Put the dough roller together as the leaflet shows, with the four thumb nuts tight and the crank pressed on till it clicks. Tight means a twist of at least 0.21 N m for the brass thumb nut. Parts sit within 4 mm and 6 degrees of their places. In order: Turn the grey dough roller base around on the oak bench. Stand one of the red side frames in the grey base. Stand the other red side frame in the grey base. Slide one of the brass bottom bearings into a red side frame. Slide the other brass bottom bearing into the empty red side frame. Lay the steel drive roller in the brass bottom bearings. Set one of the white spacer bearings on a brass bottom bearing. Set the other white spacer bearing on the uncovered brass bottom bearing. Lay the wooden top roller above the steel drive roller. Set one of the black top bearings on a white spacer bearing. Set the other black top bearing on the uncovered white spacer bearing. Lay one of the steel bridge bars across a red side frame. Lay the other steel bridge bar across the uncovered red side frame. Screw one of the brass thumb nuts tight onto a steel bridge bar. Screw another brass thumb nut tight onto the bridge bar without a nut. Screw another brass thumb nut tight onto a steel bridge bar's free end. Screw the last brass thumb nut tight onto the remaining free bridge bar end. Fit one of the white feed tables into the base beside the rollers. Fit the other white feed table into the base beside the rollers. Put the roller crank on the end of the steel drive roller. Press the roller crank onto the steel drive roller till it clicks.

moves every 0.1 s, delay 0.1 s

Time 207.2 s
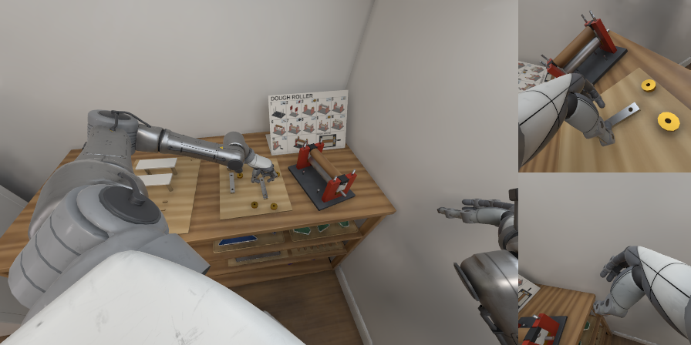C547 R614596307488571570599501516050t513518634i525584635m506584636r489584632e618621206 L501659379499600499401499484016t516472622i518426624m506453580r489456571e403572345 E536547

hold
L500507498501499499500
L500515498
L500520498
L500519499
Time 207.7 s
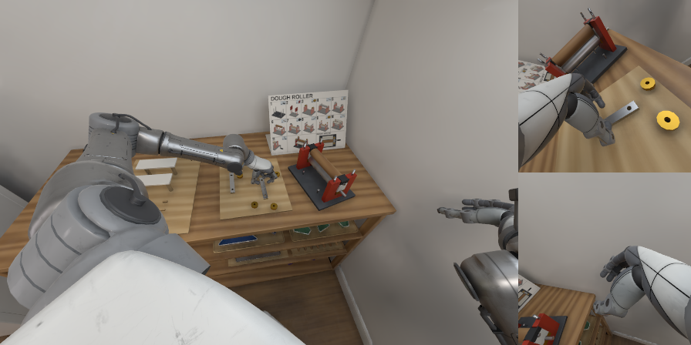C547 R614596307488571570599501516050t513518634i525584635m506584636r489584632e618621206 L501663380500600500401500483016t516472622i518426624m506453580r489456571e404576344 E536547

L500516499
L500511499
L501506498
hold
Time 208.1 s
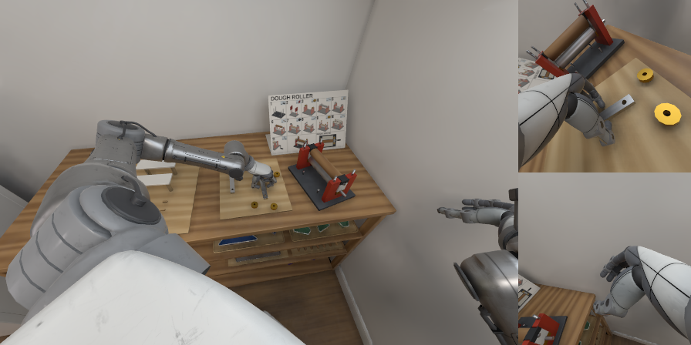C547 R614596307488571570599501516050t513518634i525584635m506584636r489584632e618621206 L501670379500600500401500484016t516472622i518426624m506453580r489456571e405580344 E536547

hold
L500500499t500498500i500502500
Lt501495500i500505500
Lt501495500
Lt501495500i501505500
